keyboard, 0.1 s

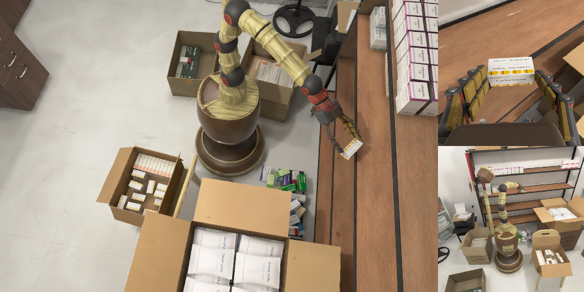R 458 1169 532, 56 56 -62, -74 -1 -67, 80. Base. Camera 2323, -5 91 41, 100 5 0

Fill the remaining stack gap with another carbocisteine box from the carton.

> d18 r3 w27 q3 x3
